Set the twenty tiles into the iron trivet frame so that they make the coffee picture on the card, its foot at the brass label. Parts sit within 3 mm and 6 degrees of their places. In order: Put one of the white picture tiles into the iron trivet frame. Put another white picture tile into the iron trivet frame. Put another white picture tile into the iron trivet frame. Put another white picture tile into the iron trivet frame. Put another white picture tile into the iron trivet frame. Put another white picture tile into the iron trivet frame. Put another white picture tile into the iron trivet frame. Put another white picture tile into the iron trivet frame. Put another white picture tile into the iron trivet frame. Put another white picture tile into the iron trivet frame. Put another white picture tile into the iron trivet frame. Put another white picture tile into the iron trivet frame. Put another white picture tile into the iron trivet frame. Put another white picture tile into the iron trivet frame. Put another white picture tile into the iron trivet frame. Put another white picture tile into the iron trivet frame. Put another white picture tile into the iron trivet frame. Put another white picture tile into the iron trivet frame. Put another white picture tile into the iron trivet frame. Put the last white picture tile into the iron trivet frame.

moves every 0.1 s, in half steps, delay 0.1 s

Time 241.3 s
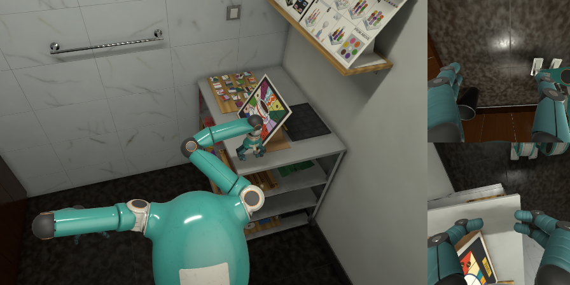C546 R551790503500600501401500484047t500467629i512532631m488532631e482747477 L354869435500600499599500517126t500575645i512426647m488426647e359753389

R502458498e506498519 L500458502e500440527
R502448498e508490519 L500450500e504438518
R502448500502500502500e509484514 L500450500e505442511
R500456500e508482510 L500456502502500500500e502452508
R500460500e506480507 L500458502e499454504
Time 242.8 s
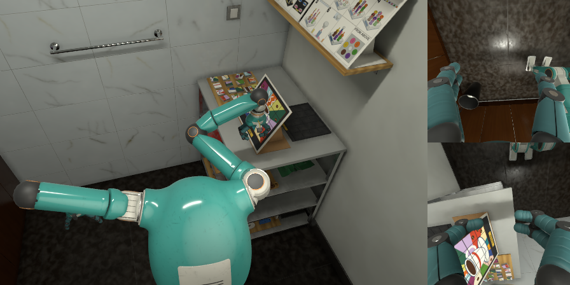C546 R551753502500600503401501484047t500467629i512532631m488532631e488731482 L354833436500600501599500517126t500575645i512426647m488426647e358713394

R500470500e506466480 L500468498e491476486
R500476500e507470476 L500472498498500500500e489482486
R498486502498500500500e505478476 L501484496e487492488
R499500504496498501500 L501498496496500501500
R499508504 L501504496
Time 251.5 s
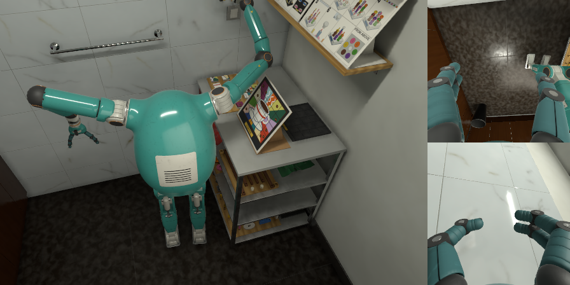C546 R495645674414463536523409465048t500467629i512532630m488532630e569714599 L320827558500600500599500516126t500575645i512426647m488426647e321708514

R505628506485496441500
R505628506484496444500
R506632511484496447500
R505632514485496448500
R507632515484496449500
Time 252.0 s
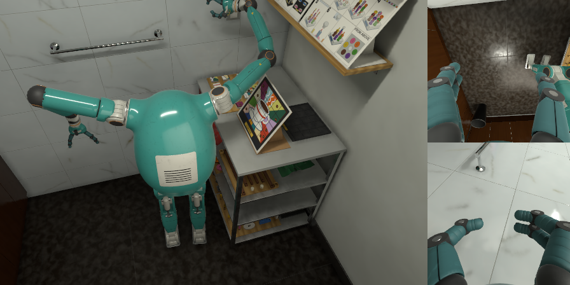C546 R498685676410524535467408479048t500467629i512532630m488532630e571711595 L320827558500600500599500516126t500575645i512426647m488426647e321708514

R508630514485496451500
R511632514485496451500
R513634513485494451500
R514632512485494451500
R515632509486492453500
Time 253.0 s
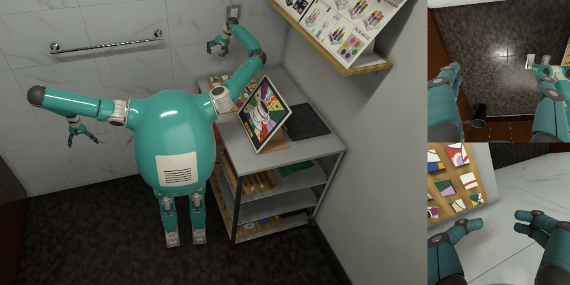C546 R507759680463592511408464485048t500467629i512532630m488532630e561718607 L320827558500600499599500516126t500575645i512426647m488426647e321708514

R514624495492484463500
R512608493493486468500e471524522
R510586493496488475500
R505568494498490481500
R504550495497492487500
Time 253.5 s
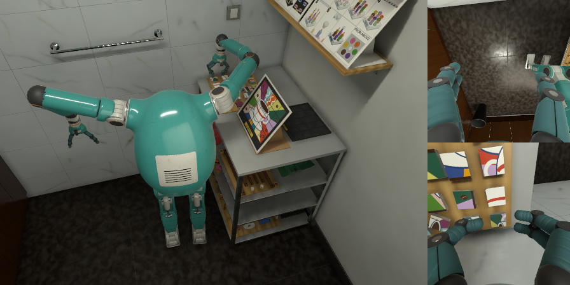C546 R512790679492600502404493474048t500467629i512532630m488532630e554725613 L320827558500600499599500516126t500575645i512426647m488426647e321708514

R505534496498494491500
R502516499499498496500
R499506498
hold
hold
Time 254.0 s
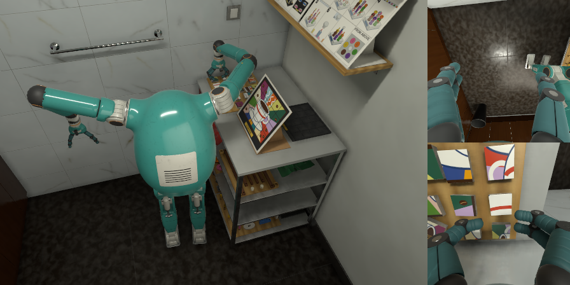C546 R513799678500600500405500470048t500467629i512532630m488532630e551728615 L320827558500600500599500516126t500575645i512426647m488426647e321708514

hold
hold
Re494478502
Re490464503
Re488464501
R500500500e487468503
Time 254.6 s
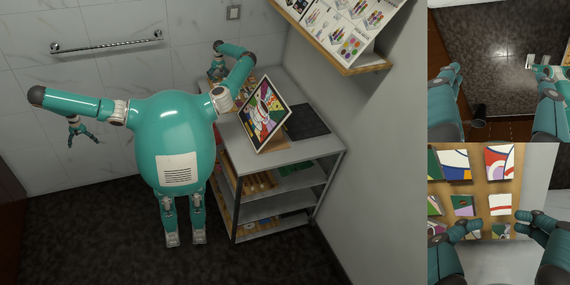C546 R513799678500600500405500470048t500467629i512532630m488532630e550724615 L320827558500600499599500516126t500575645i512426647m488426647e321708514

R498500501e484468502
R497502500500498500500e484470502
Re483470501
Re482476503
R501498502
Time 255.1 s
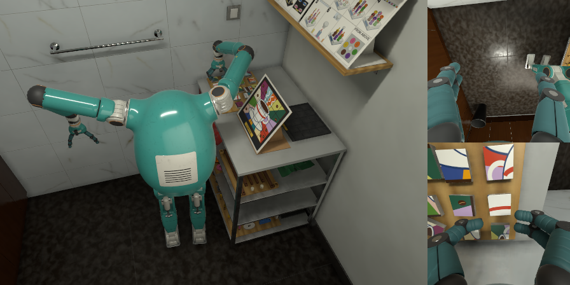C546 R512799678500600500405500469048t500467629i512532630m488532630e546716615 L320827558500600500599500516126t500575645i512426647m488426647e321708514

hold
hold
hold
hold
R498512494499500498500
R499524488498500497500
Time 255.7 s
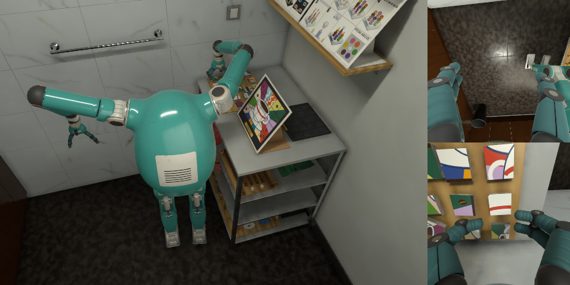C546 R513799678500600500405500469048t500467629i512532630m488532630e545714615 L320827558500600500599500516126t500575645i512426647m488426647e321708514

R499534488498500497500
R498538491
R499538496
R499530498
R500522500
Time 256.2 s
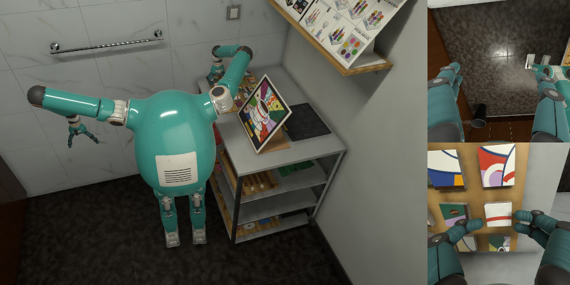C546 R512807675502600499405501469048t500467629i512532630m488532630e545718616 L320827558500600499599500516126t500575645i512426647m488426647e321708514

R500514500
hold
R500502500
hold
hold
Rt500508500i500492500m500492500
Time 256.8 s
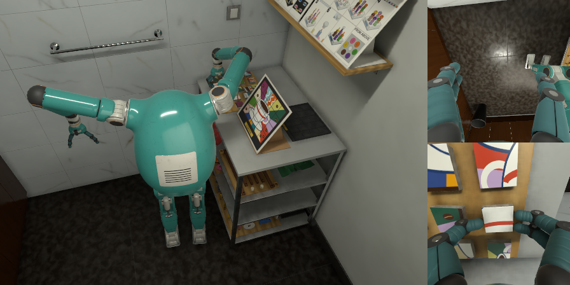C546 R512811675502600499405501469048t500467629i512532630m488532630e544720617 L320827558500600500599500516126t500575645i512426647m488426647e321708514

Rt500500501i500499500m500499500
Rt500504499i500496499m500496499
hold
Ri500497499m500497499
R500500500t500504499
R500490500
R500472500
R508456501500502500500i500497500m500497500
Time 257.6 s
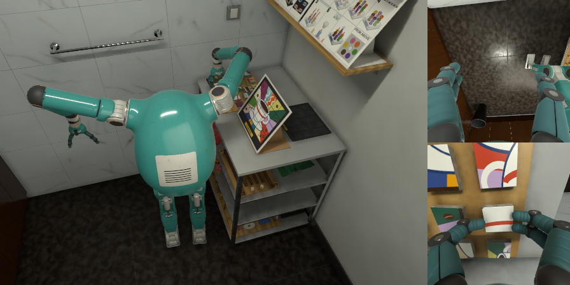C546 R512810675502600499405501469041t500470630i512528630m488528630e544719617 L320827558500600499599500516126t500575645i512426647m488426647e321708514

R524448499500506500500t500505498i500496499m500496499
R546456495499512498500
R572468492500520500500
R597484486500528500500t500507497i500494498m500494498e548484471
R614494480500534497500
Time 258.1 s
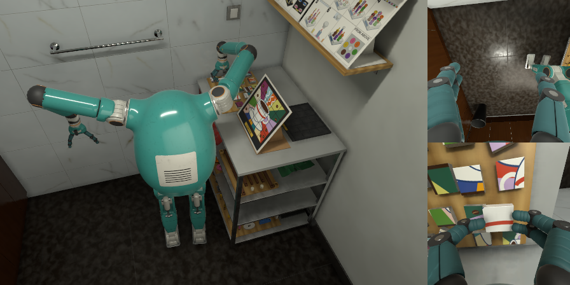C546 R519799675502600499403501476041t500470630i512528630m488528630e551714612 L320827558500600500599500516126t500575645i512426647m488426647e321708514

R623498473500538497500
R626500466499540498500t500508497i500493498m500493498
R623500460499540498500
R620500456500538497500t500510496i500492497m500492497
R618500447500538497500
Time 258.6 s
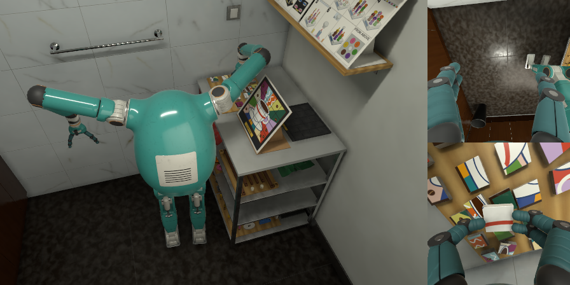C546 R554798667503600498401503513041t500470630i512528631m488528631e567712600 L320827558500600500599500516126t500575645i512426647m488426647e321708514

R616498441499538498500
R611498435498538497500
R606500431498540497500
R604500422500540497500
R598498417500538497500
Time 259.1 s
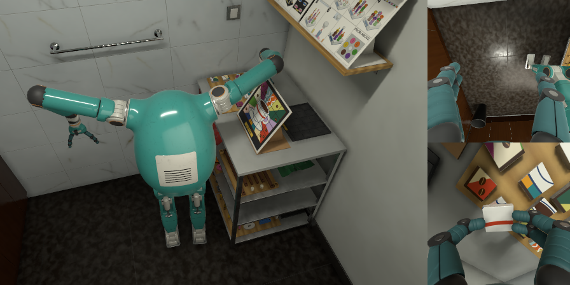C546 R585798651504600496412505548041t500470630i512528630m488528630e581712584 L320827558500600500599500516126t500575645i512426647m488426647e321708514

R590498410499538498500
R586500406499538498500
R583500401499538498500
R577498397497538500500
R572498394497538500500
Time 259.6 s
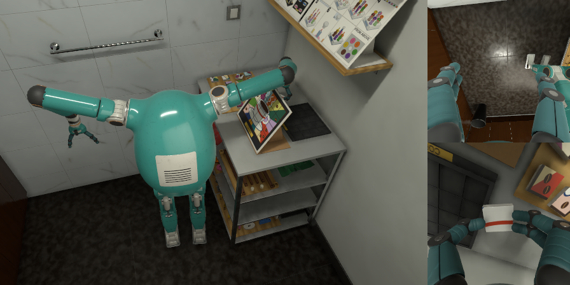C546 R608798629504600495432506573041t500470630i512528630m488528630e590713562 L320827558500600500599500516126t500575645i512426647m488426647e321708514

R565498392498538497500
R558504395498536497500e506510422
R546510406499530498500e503510435
R532516430500522500500e500506454
R522514453498514501500e499502473
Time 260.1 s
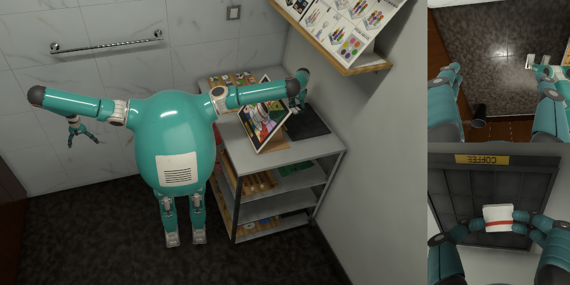C546 R626798601503600492462509592041t500470630i512528630m488528630e592715541 L320827558500600499599500516126t500575645i512426647m488426647e321708514

R512512473497508500500t500511495i500491497m500491497
hold
hold
hold
hold
